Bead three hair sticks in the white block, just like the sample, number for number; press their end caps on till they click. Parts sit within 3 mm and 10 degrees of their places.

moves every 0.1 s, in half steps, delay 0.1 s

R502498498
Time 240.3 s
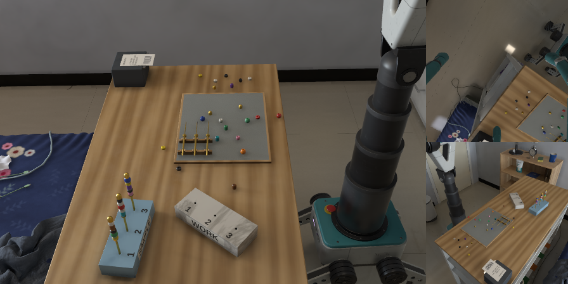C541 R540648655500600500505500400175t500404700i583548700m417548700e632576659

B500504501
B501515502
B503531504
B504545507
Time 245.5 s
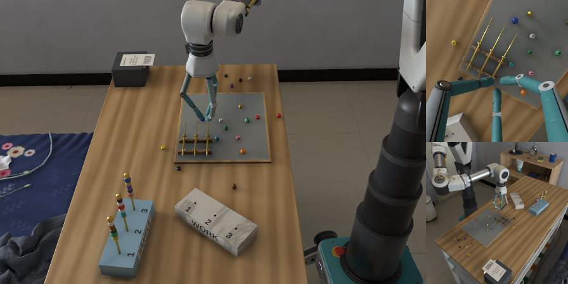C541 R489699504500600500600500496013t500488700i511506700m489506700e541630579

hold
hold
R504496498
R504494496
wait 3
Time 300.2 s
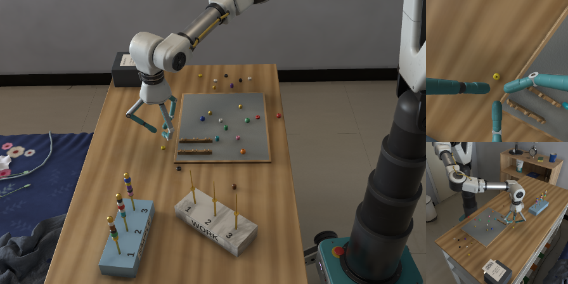C541 R456724505501600500600499502023t500482667i515509667m484509667e529631558

R502536500
hold
R502502498
hold
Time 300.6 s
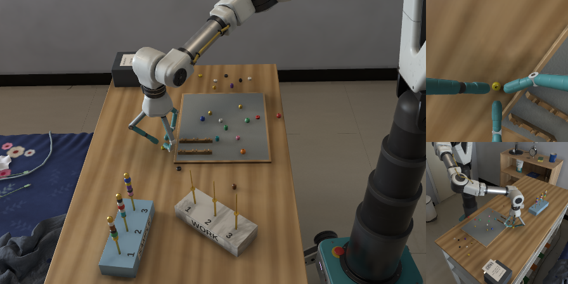C541 R456731506500600500600500502023t500482667i515509667m484509667e529633557

hold
R502512498
R500524498e498506488
R502532498
R500528500
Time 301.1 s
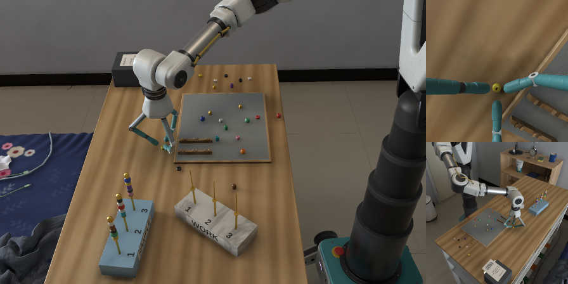C541 R456734505500600500600500502023t500482667i515509667m484509667e529634556

hold
R502506498
Rt500499501
hold
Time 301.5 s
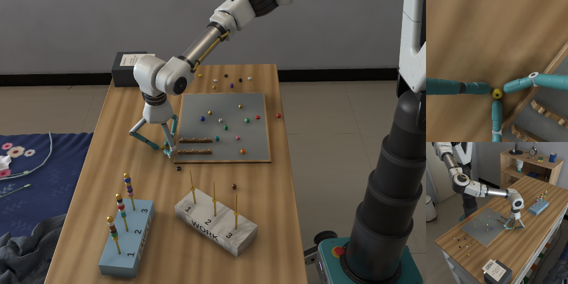C541 R456737506500600500600500502023t500483666i516509667m484509667e529635555

hold
Rt500504501i496498500m504498500
hold
Rt500504501i496497500m504498500
Rt500504501i496497500m504498500
Rt500504501i496497500m504497500
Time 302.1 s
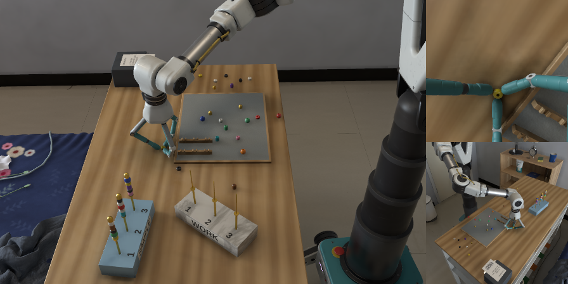C541 R456737505500600500600500502014t500487667i511507667m488507667e529635555

Rt500504500i496498500m504497500
Rt500501500i498499499m502499499
Rt500501499i497499498m502499498
hold
R504498500
R506484494
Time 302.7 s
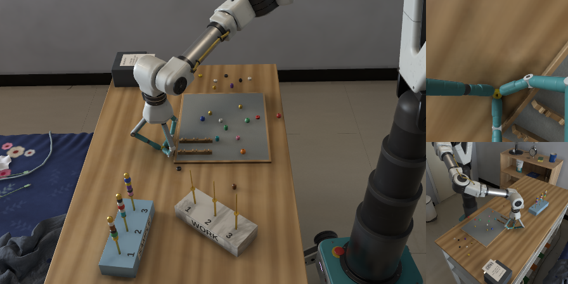C541 R456737505500600500600500502010t500489667i510506667m490506667e529635555

R510462486
R516438468500502500500
R524418446500506500500
R532410430500508500500
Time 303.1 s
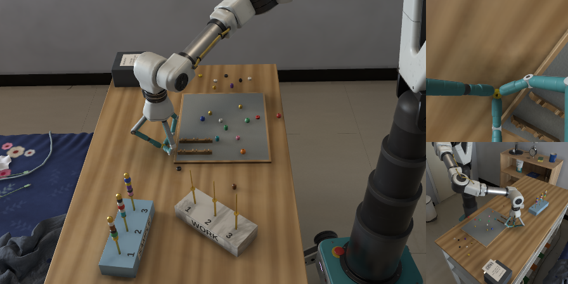C541 R457730502500600500600500501010t500489667i510506667m490506667e528632557

R536408422500508500500
R536408418500506498500
R538410418500506498500
R536408416500508498500e478468474
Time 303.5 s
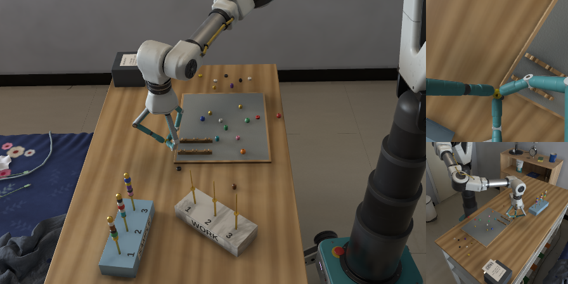C541 R463715489500600499600500496010t500489667i510506667m490506667e526628555

R538410416500508500500e478466472
R538410414500508500500
R540416414500508498500
R542422408500508498500
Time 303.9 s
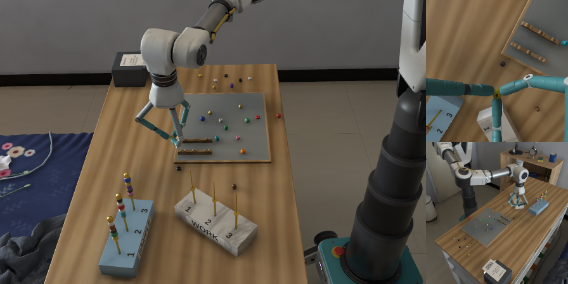C541 R469700475499600500600501492010t500489667i510506667m490506667e522623549

R544430402500508498500
R546444396500506500500
R548464392500506500500
R546482398500506500500i498498498
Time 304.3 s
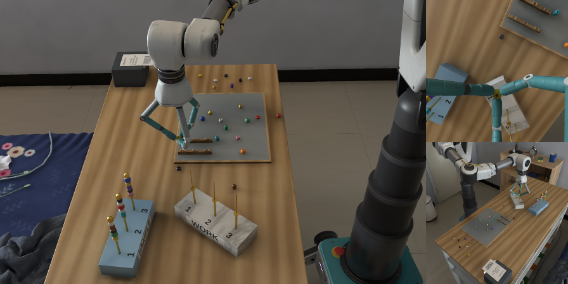C541 R476688458500600499599500487010t500489667i510506667m490506667e518620538

R540492412500506500500
R530502434
R522512454
R514514472
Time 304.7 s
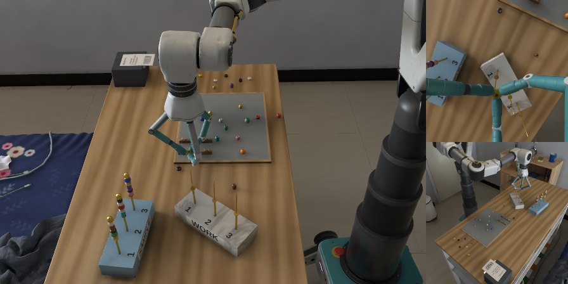C541 R482688444500600500599500484010t500489667i510505667m490506667e517621528

R508510486
hold
hold
hold
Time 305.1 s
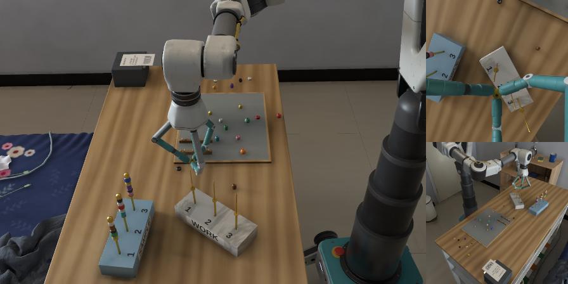C541 R484689441500600499599500484010t500489667i510505667m490506667e518622527

hold
R500502500
R498506500
R496510502
R498512502
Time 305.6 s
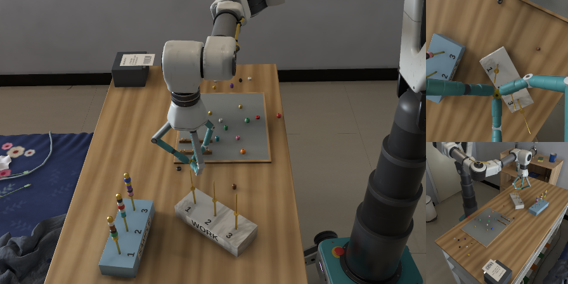C541 R483691442500600499599500484010t500489667i510505667m490506667e518623527

R498512500t500502499i498499500
R498512500
R496510500
R496510500
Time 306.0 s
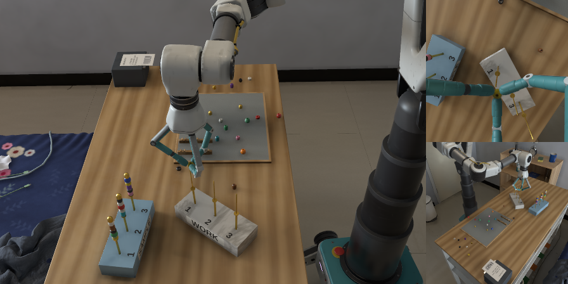C541 R482693442500600499599500484010t500489667i510505668m490506667e518624527

R498510500
R500510500
R502508500
R502508500
